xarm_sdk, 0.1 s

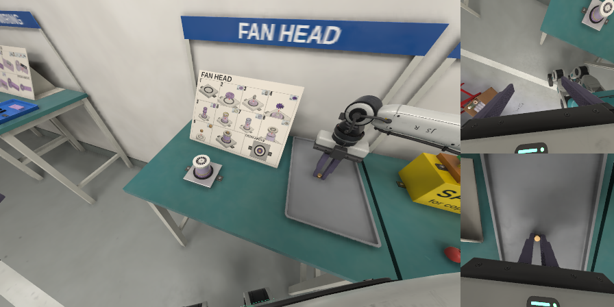R 433 -399 818, 0 0 -100, -64 -77 0, 17. L 304 356 1085, 0 0 -100, 0 -100 0, 128. Base. Head -10 45. Camera 150 -14 1271, 70 -12 -71, -17 -99 0
right.set_servo_cartesian([433.5, -399.0, 818.5, 179.9, 0.0, -39.7])
right.set_gripper_position(111)
left.set_servo_cartesian([303.6, 356.4, 1084.6, -180.0, 0.0, 0.0])
left.set_gripper_position(850)
base.move(0.0, 0.0, 0.0)
head.move(-9.9, 45.0)

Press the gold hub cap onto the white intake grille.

right.set_servo_cartesian([433.3, -398.8, 818.8, 180.0, 0.0, -39.7])
right.set_gripper_position(1)
left.set_servo_cartesian([303.8, 356.3, 1084.8, -180.0, 0.0, 0.0])
